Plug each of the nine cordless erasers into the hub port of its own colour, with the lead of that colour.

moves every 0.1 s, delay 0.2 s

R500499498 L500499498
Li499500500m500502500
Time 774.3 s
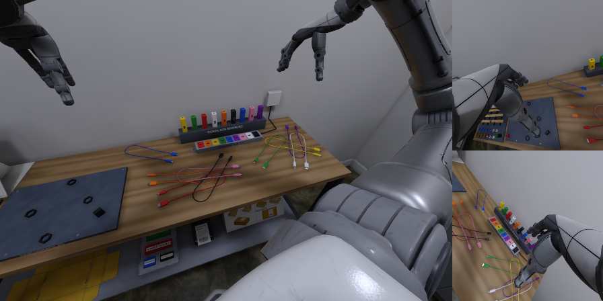C543 R554540379500600500435500576104t509490633i525612635m507613635r489613631e622550323 L412537338500600500565500424104t509510633i525388635m506387635r489387631e378510247 E460542

Li497500500m499521498r499511501
Li494500500m498547484r499545493
Li493500500m500557458r500563468
Lm501539455r501551444
Lm502516469r502522451
hold
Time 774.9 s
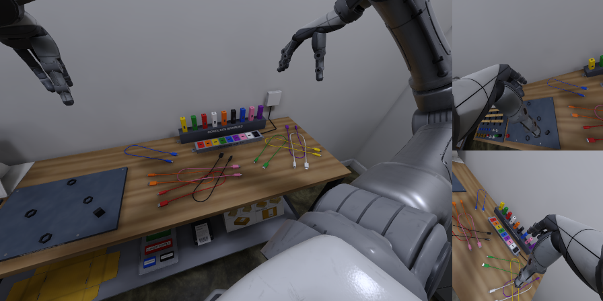C543 R554541379500600500435500576104t509490633i525612635m507613635r489613631e622550323 L412537338500600500565500424077t509510633i518388634m505446604r487446610e378510247 E460542

Lm500501493
Lm500500495r500500498
Ri499500500m500498500
Ri497500500m499479498r500489501
Ri494500500m498453484r499455493
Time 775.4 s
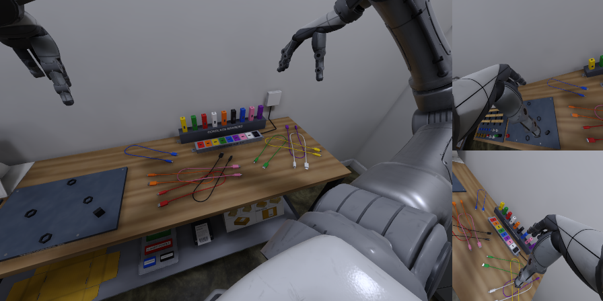C543 R554541379500600500435500576104t509490633i525612635m507613635r489613631e622550323 L412537338500600500565500424073t509510633i517389635m506453581r489457572e378510247 E460542

Ri493500499m500443458r499437468
Rm501461455r500449443
Rm502484469r500478451
Rr501496479
Rm500499493r501500494
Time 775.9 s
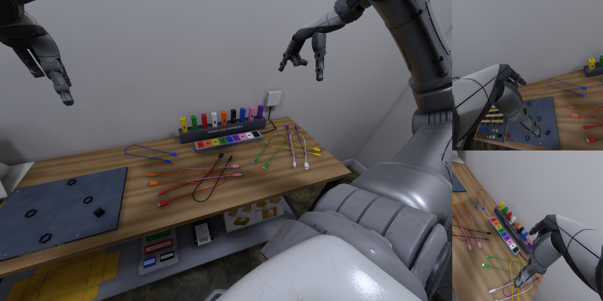C543 R554541379500600500435500576074t509490633i517612634m506549591r488543586e622550323 L412537338500600500565500424073t509510633i517389635m507453580r489457571e378510247 E460542

Rm500500495r501501497
hold
R498502498502498500500t501505501i500491502 L502505502500501500500t501495501i500504501
R496509497504494500500t501509501i499488502 L505514510500502500500t501491501i499507501
R494517497507489499500t502511501i500486501 L508525519500504500500t502489500i500509500
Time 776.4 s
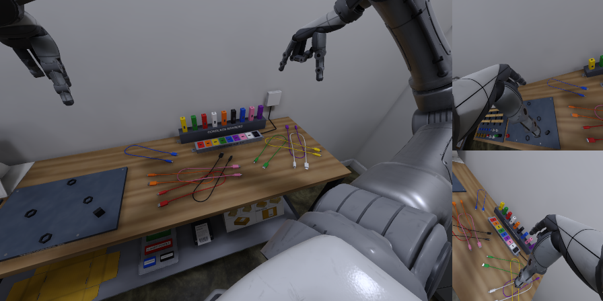C543 R554541379500600500435500576073t509490633i517612634m507547580r489544572e622551323 L412537338500600500565500424072t509510633i517390635m507453580r489457571e378510248 E460542

R492522497509485499500t502510500i500489500 L511534527501507500500t502490500i500505499
R491524496511483499500t501509500i500490500 L513541530501508500500t502491498i500504498
R492522495511483499500t502509500i500491500 L513542530501509500500t502491496i500505499
R492521495511483499500t502510500i500490500 L514542530501510500500t503490492i500507496
R493521496511483499500t502509500i500490500 L513542530501511500500t503490490i500509492e510527521
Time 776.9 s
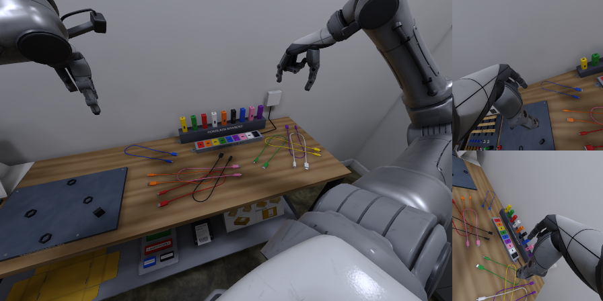C543 R550551379500599515419491559047t511506634i516591636m507547580r489544572e623563320 L417553350500600499557499418049t512493633i516403635m507453580r489457571e381521258 E460542

R493521496511483499500t502509500i500489500 L513543530501512500500t502490493i500509490e511527520
R494520496511482499500t502509500 L513543530501513500500t502490496i500509492e511528518
R493519496511482499500t501508500i500494500 L513544529501514500500t501493499i500509496
R494519496511483499500t501508500i499495500 L512543529501514500500i501510499
R494519496511483499500t500503499i500493498 L512544528501515499500i500505500
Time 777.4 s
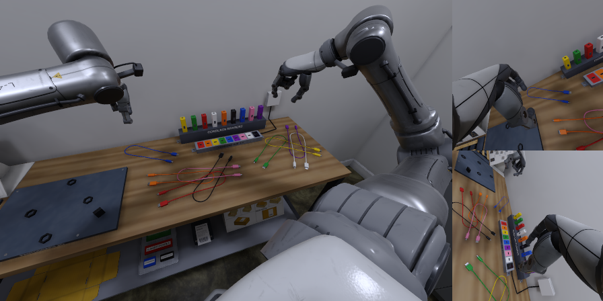C543 R546562378494593535405484526023t514522634i517576636m507547580r489544572e623577316 L425577368500600499537499407023t515476622i517420624m507453580r489457571e386534268 E460542

R494519496511483499500t501520495i503477493m500500498r500500498 L512544528502517499500t500498500i500505500
R494520497511483499500t500501500i500501500m500501500r500499500 L511545526502518500500t501496500
R494520497511483499500t500502500i500501501 L511545525501518500500t499500499i501507498e521528516
R495519497511483499500t499493502i499512503m500500501r500500501 L510543523501519500500t501488497i503516494m500500497r500499497e522526514
R495520497511482499500i499505501 L509541521501519500500t500498500i500500501m500499500r501500500e524524514
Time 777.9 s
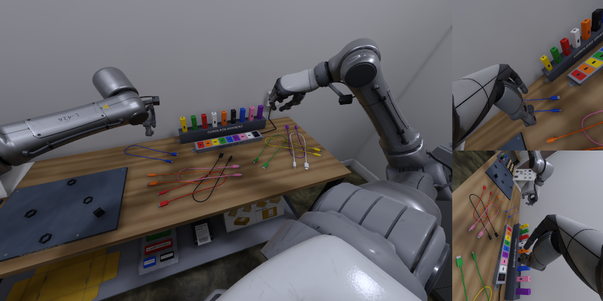C543 R543572378484586548401484496007t516533633i517565634m507547580r489543571e621590311 L430598381500600499511499401016t516472622i517427624m507453580r489457571e395550276 E460542

R494521497511482499500 L508540518502519499500t501491499i501504499m500500499r500500499
R493521497511483499500 L507538515502519499500t499504502i498492503m500500502r500500502
R493521497511483499500 L504535510501517500500i499495501
R493523497511483498500 L503530506501512500500t499505501r500500501
R494522497510484498500 L501520502501507500500
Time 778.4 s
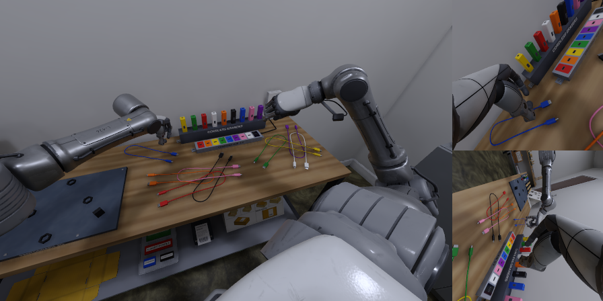C543 R539582377469576557407490464015t515529634i516572635m507547580r489544572e617600308 L434619391500600499478499402008t517467622i518432623m507453580r489456571e406561282 E460542

R495519498508487499500 L501509500
R496515498506490499500
R496511498505493499500
R497507498503495500500
hold
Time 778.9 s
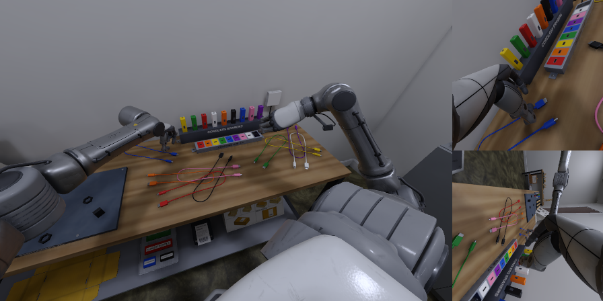C543 R536592377457568559418499442015t515529634i516572635m507547580r489544572e614607306 L435626393500600500469500405013t516471622i518429623m507453580r489456571e410565283 E460542

hold
hold
hold
L500498497
R501498498 L500497496
hold
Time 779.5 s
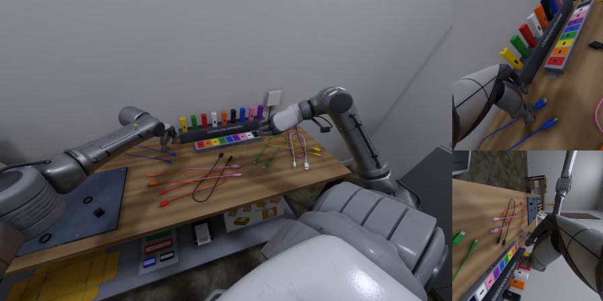C543 R535594377455567559420500440015t515529634i516572635m507547580r489544572e614607305 L435626393500600500470500405013t516471622i518429623m507453580r489456571e409565283 E460542

R500498497 L500498497
hold
hold
L505511497500498500500
L510524496500496500500
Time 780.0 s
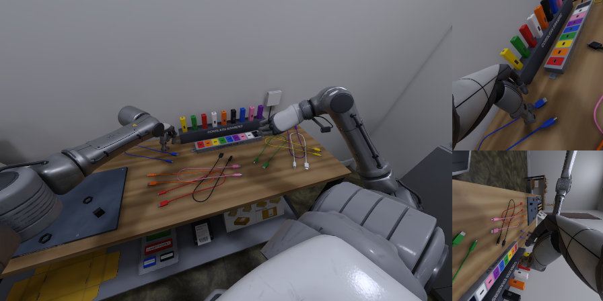C543 R535593377455567559420500440015t515529634i516572635m507547580r489544572e614607305 L435626392500600500470500405013t516471622i518429623m507453580r489456571e409565282 E460542

R500499499 L510528496
L504523498
L500517498
L500510498
L500505498
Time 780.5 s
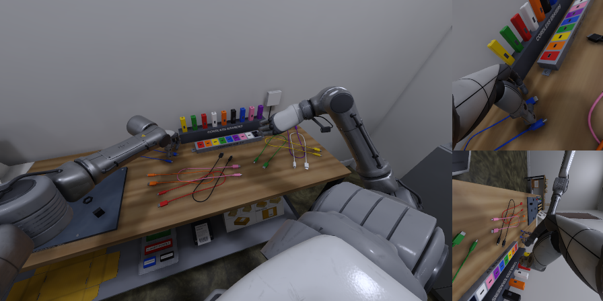C543 R535593377455567559420500440015t515529634i516572635m507547580r489544572e614607305 L438637392500600500473500404013t516471622i518429623m507453580r489456571e412572282 E460542

L500502498
hold
hold
Lt500498500i500501501
Lt501495500i500504501
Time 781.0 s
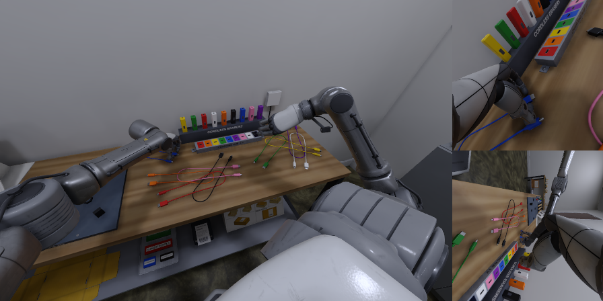C543 R535593377455567559420500440015t515529634i516572635m507547580r489544572e614607305 L438639392500600500473500404013t516471622i518429623m507453580r489456571e413573283 E460542

Lt501495500
Lt501495500i501505500
Lt501495500i501505500
Lt501495500
Lt500498499i500502499
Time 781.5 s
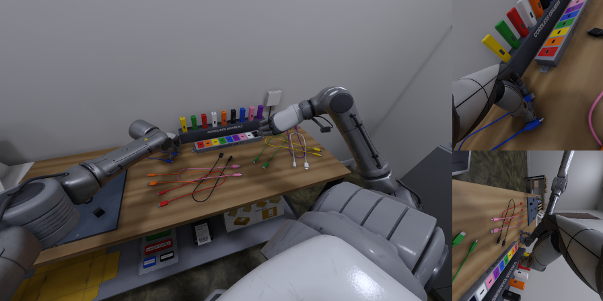C543 R535593377455567559420500440015t515529634i516572635m507547580r489544572e614607305 L438639392500600500473500404005t517464622i519433623m507453580r489456571e412573282 E460542

Lt501492497i501508497m500500497r500500498
Lt501487495i502513494r500500497
Lt501485495i502514494m500500496r500500497
Lt501485495i502514494m500500497r500500497
L499495497t501485494m500500497r500500497e501494503
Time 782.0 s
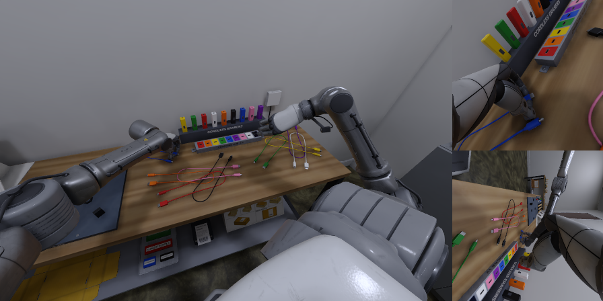C543 R535593377455567559420500440015t515529634i516572635m507547580r489544572e614607305 L438639392500600500473500404002t518462622i519435622m507453577r489456569e412573282 E460542

L500488497t501486494m500500497r500500497
L501477495t501486494m500500497r500500497
L504470493500501500500t501485495m500500497r500499497
L504472492501507503500t501485495m500500497r500499497
L505479491503513506500t501485494m500500497r500499497
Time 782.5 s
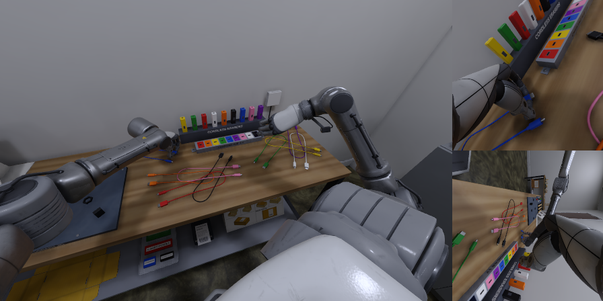C543 R535593377455567559420500440015t515529634i516572635m507547580r489544572e614607305 L438632390500600500473500404002t518462622i519435623m507453572r489456564e408568281 E460542

L504484492504517508500t501485494m500499497r500499498
L504487492504517509500t501485494
L504488491504517509500t501486494m500498499r500498499
L505489490505518508500t501485494
L505489490506518507500t501485494e491490497
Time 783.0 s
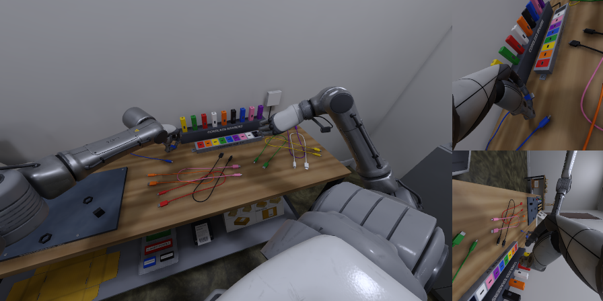C543 R535594377455567559420500440015t515529634i516572635m507547580r489544572e614607305 L440625388488599507451500413003t518462622i519435623m507452568r489454561e403563280 E460542

R499498498 L505490490506517507500t501485494e492493497
R493497495501498500500 L504490490506517507500t501486494e491493495
R485496491501496500500 L504492489506517506500t501486494
R477495487500494501500 L504492489507518506500t501485494
R472493484500492501500 L504492489508518505500t501485494
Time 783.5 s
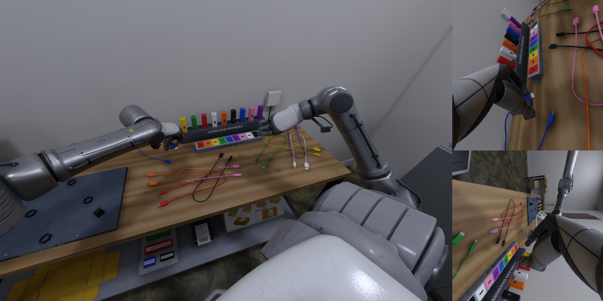C543 R532593375453566558422500438015t515529634i516572635m507547580r489544572e614607307 L442619384479595524424500435003t518462622i519435623m507451568r489453560e397559277 E460542

R470494483500490502500 L504493489508517505500t501485494
R470494483501489502500 L504493489508517504500t501486494
R471495484501489502500 L504493488508517504500t501486494
R472495484501488502500 L504493488509518503500t501485494
R473495485500488502500 L504493488509518503500t501485494
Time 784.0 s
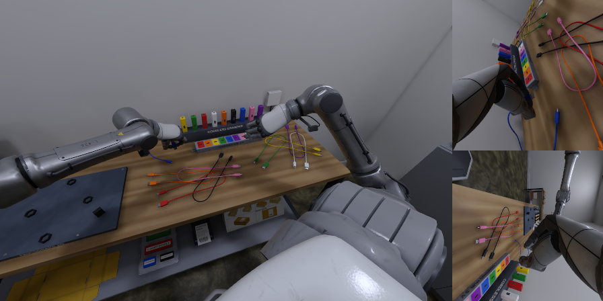C543 R519590368444565551432499427015t515529634i516572635m507547580r489544572e610606314 L444616380481589542409500458003t518462622i519435623m507451568r489453560e390558272 E460542

R475496486500487503500 L504493488509518502500t501485494
R478496488501487503500 L504494487509517502500t501486494
R479497489501488502500 L504494487509517501500t501486494
R480497490500488502500 L504494488509517500500t501485494
R481498490500488502500 L504495487509518500500t501485494
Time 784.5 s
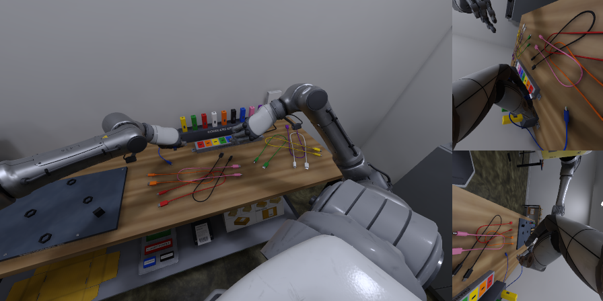C543 R505589361432562538449497414015t515529634i516572635m507547580r489544572e604606322 L447612375493579560401500488003t518462622i519435623m507451568r489453560e384560267 E460542

R483499491501487502500 L504495487510518499500t501485494
R484499491501488502500 L504495487510518499500t501485494
R484499492500488502500 L504495487510518498500t501485494e498520493
R485499492500488502500 L504495487509518498500t501485494
R486499493501487502500 L504495487509517497500t501485494
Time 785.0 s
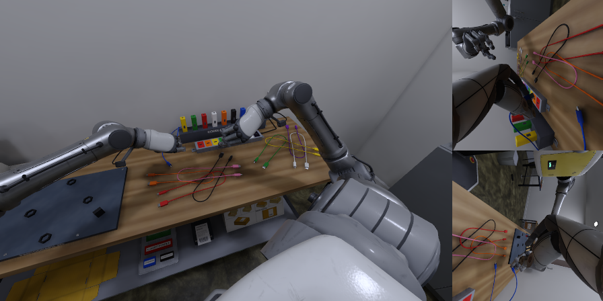C543 R496588357423560523469497405015t515529634i516572635m507547580r489544572e596606330 L450610370514568572402500520003t518462622i519435623m507451568r489453560e381569262 E460542

R486500493501488503500 L505495486509518496500t501485494
R486500493501488502500 L505495486509518496500t501485494
R487500494500488502500 L505496486508518496500t500485494
R487501494500488502500 L506496486508517495500t500485494
R487502494501488502500 L506496485508518494500t500485494
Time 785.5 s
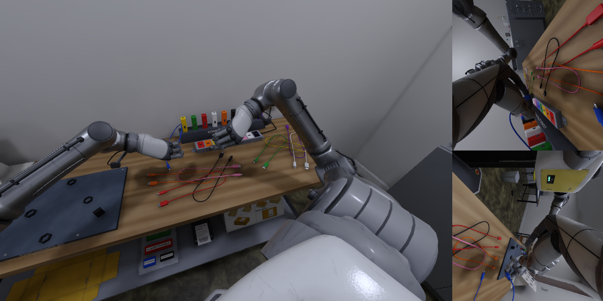C543 R488589353418556506491497400015t515529634i516572635m507547580r489544572e588606337 L453607363541554573413500549003t518462622i519435623m507451568r489453560e382580259 E460542

R488501494501488502500 L506496484507518494500t500485494e511511505
R488501495501488502500 L507496484507518494500t500485494e512508507
R488502495501488502500 L508496484507517493500t500485494e512507508
R488503495501488502500 L509496483506518493500t500485494
R488503495500487502500 L509496481505518493500t500485494
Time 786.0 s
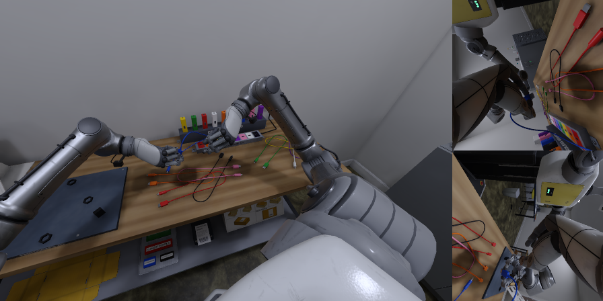C543 R482590350416553489512498401015t515529634i516572635m507547580r489544572e578607342 L458605356567539563432500573003t518462622i519435623m507451568r489453560e387586260 E460542

R488503495501488502500 L510496481505518492500t500485494
R487504494501488501500e483492512 L509497482504515493500t500485494
R486505494501489501500e488487513 L508497485503512494500t500485494
R485506493500493501500e489492509 L506498487502509496500t500485494
R484508492 L506499490501506497500t500485494
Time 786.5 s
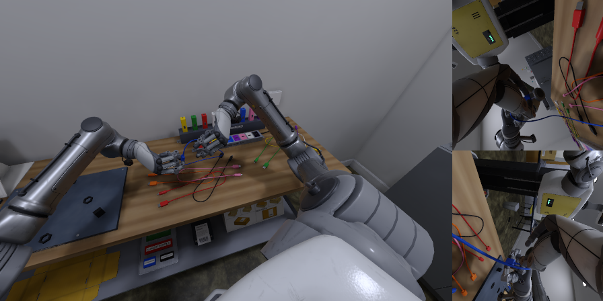C543 R476592347419551471534499406015t515529634i516572635m507547580r489544572e569605347 L463603346587524543455500589003t518462622i519435623m507451568r489453560e393590264 E460542

R486507492 Lt500485494
R489506494 L501499497500501500500t500485494
R492504495501500500500 Lt500485494
R493503496 Lt500485494
Lt500485494
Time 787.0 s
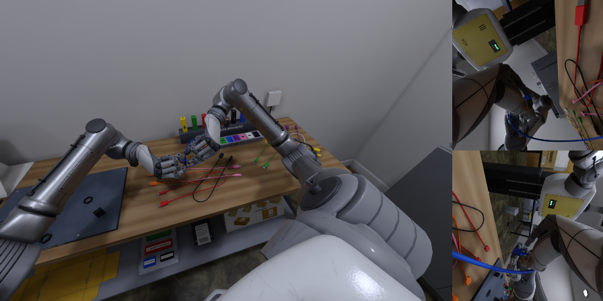C543 R469596344420550467538499407015t515529634i516572635m507547580r489544572e564606348 L465603343591521537462500592003t518462622i519435623m507451568r489453560e394590264 E460542

Lt500485494
Lt500485494
Lt500485494
Lt500485494
Lt500485494
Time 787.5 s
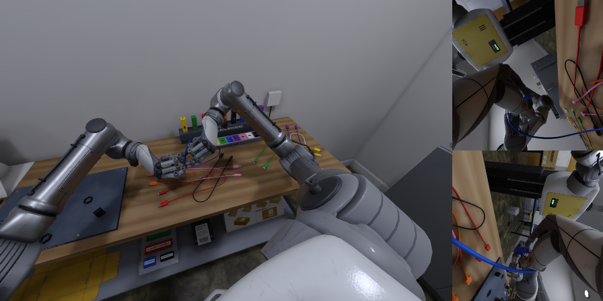C543 R468597344420550467538500407015t515529634i516572635m507547580r489544572e564607348 L465603343590521537462500593003t518462622i519435623m507451568r489453560e394590264 E460542

Lt500485494
Lt500485494
Rt500501500 Lt500485494
R498500498t501504500i500497500 Lt500485494
R496501498t501505500i500496500 Lt500485494
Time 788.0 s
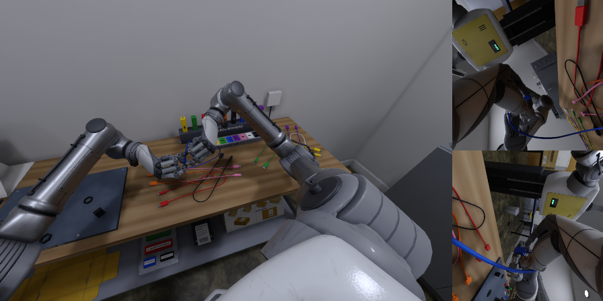C543 R468597344420550467538500407015t515529634i516572635m507547580r489544572e564607348 L465603343590521537462500592003t518462622i519435623m507451568r489453560e394590264 E460542

R496501498i500495500 Lt500485494
Rt500504500i500495500 Lt500485494
Rt500503500i500495500 Lt500485494
Rt501504500i501495500 Lt500485494
Rt500499500i500498500 Lt500485494
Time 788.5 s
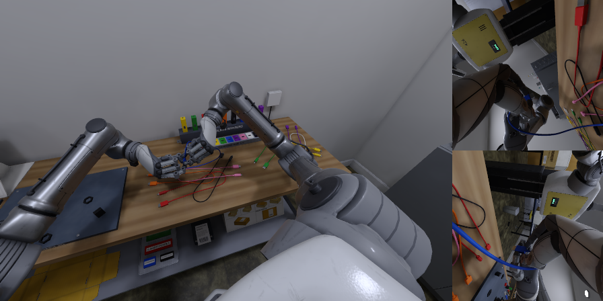C543 R466598344420550467538500407006t516534634i517566636m507547580r489544572e563607348 L465603343590521537462500592003t518462622i519435623m507451568r489453560e394590264 E460542

Rt502515496i503484495m500500498r500500498 Lt500485494
Rt503528489i505471487m500500496r500500497 Lt500485494
Rt504536484i507464481r500500497 Lt500485494
Rt504535484m500500497r500500497 Lt500485494
Rt504535484i506464481m500500497r500500497 Lt500485494
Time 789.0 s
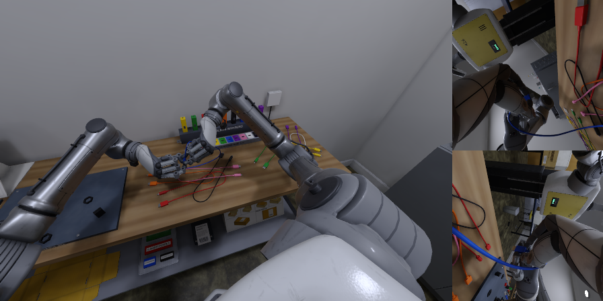C543 R467598344420550467538500407002t516537634i518564636m507547577r489544569e563607348 L465603343590521537462500592003t518462622i519435623m507451568r489453560e394590264 E460542

Rt504535483m500500497r500500497 Lt500486494
Rt504535483m500500497r500500497 Lt500493498i501506498
Rt504535484m500500497r500501497 Lt500501500i500501500
Rt504535484m500500497r500501497 Li500499500
Rt504536484i507463481m500500497r500501497
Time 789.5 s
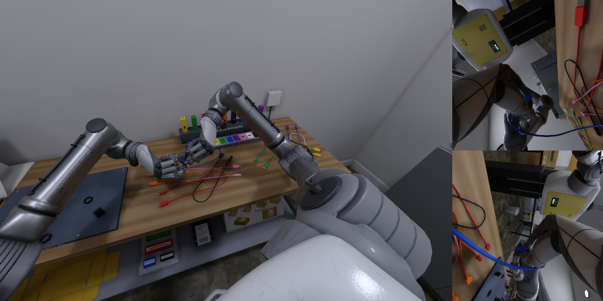C543 R467598344420550467538500407002t516537634i517564636m507547572r489544564e563607348 L465603343590521537462500593004t517463622i518434623m507451568r489453560e394590264 E460542

Rt504536483m500500497r500501498 Lt500500499i500499500
Rt504536483m500501498 Lt500501500i500499500
Rt504536483m500501498r500502499 Lt499506500i499495500m500500501r500501501
Rt504536483 Lt499508500i499493500m500501506r500502505
Rt504536483 Lt499505500i499496500m500502508r500503507
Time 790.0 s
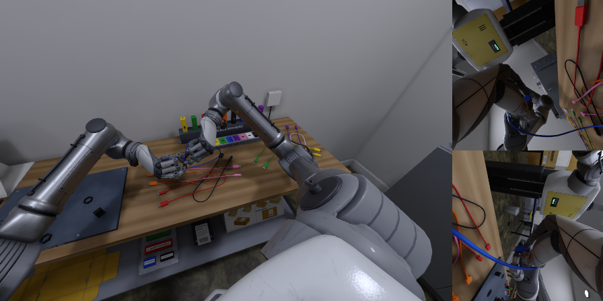C543 R467598344420550467538500407002t516538634i517564636m507548568r489546561e563607348 L465603343590521537462500592007t517465622i518432623m507451568r489453560e394590264 E460542

Rt504536483 Lm500502508r500503507
Rt504536483 L493498498m500501506r500501506
Rt504536483 L483496496500499501500
Rt504536483 L479496495499494503500e489506488
Rt504536483 L484497496497488506500m500500501r500500501e485510481
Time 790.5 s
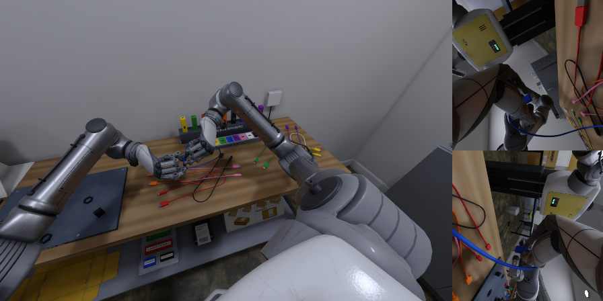C543 R466598344420550467538500407002t516538634i517564636m507548567r489547560e563607348 L463602343590521537462500592015t516471622i518427623m507453579r489457570e393590263 E460542

Rt504536483 L490498497496484508500
Rt504536483 L492497499495483508500
Rt504536483 L493498499494483508500
Rt504536483 L493498500494483508500
Rt504536483 L493499500494483507500
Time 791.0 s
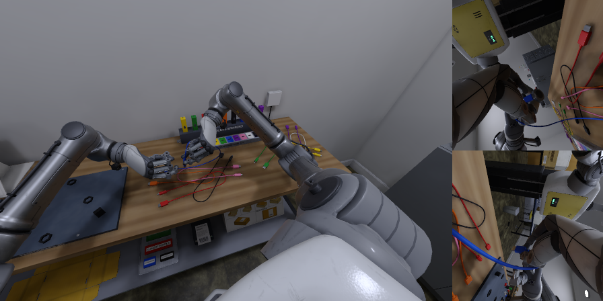C543 R467597344420550467538500407002t516538634i517564636m507548567r489547560e563607348 L455602343574536557439500579015t516471622i518427623m507453580r489456571e383592253 E460542

Rt504536483 L493498500493482507500e483488487
Rt504536483 L494499500493483506500e484485489
Rt504536483 L494498501493483506500
Rt504536483 L494499502492483505500
Rt504536483 L494499502492483505500
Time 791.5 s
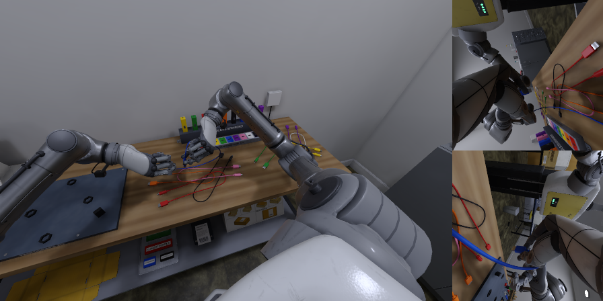C543 R467597344420550467538500407002t516538634i517564636m507548567r489547560e563607348 L451602345549552570418500557015t516471622i518427623m507453580r489456571e375586247 E460542

Rt504536483 L494500502491483505500
Rt504536483 L494499503491482504500
Rt504536483 L495500503491482503500
Rt504536483 L495500503491483503500
Rt504536483 L495500504490483502500
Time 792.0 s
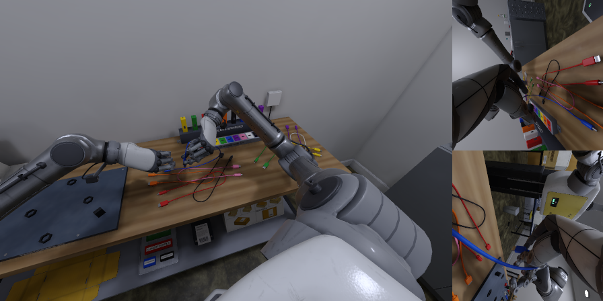C543 R467597344420550467538500407002t516538634i517564636m507548567r489547560e563607348 L447603347525565572405500532015t516471622i518427623m507453580r489456571e370576245 E460542

Rt504536483 L495500504490483501500
Rt504536483 L495501504490483501500
Rt504536483 L495501504490482501500
Rt504536483 L495501505491482500500
Rt504536483 L495501505491483499500
